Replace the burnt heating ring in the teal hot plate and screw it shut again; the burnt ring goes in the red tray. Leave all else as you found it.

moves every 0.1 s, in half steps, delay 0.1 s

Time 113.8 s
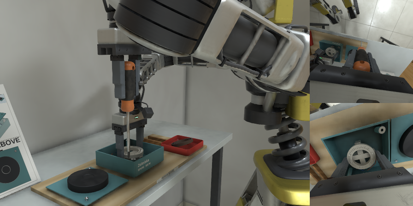C512 R480586454500600500440500420079e508512517 L483530390500600500442500418033e498495323

R500502500500500500513
R500500500
hold
hold
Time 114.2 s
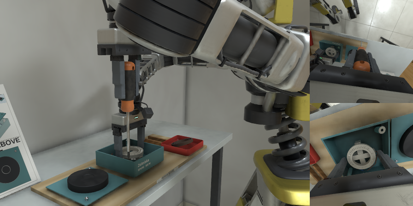C512 R480586454501600500440501420092e508512517 L482530390500600500442500418033e498496323

hold
R500498500
R500492500
R499484498500498500505
R492474488500490500500
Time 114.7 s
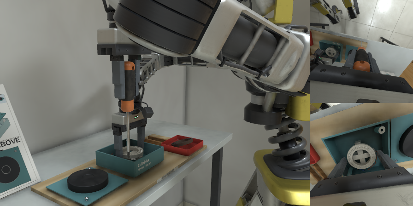C512 R480585454500600500441500420092e508511517 L483530390500600500442500418033e498496323

R484468475500482500511
R470470457500472500500
R458478442500462500517
R447488429500454500500
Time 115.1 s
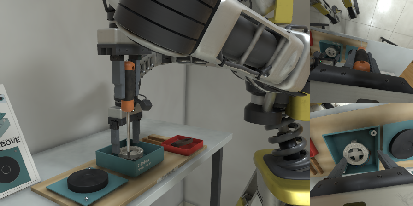C512 R475579447500600500455500411106e504509508 L483530390500600500442500418033e498495323

R445498421500450500500
R445504421500450500500
R447506425500454500500
R453512435498458501500
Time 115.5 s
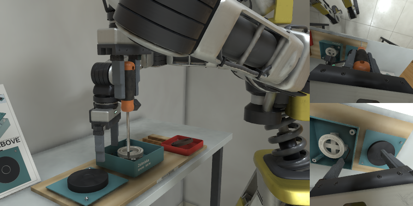C512 R463578430501600501491501400109e498512488 L483530390500600500442500418033e498495323

R461516447499464503500
R472516463499474503500
R483512478498484501500
R491506489
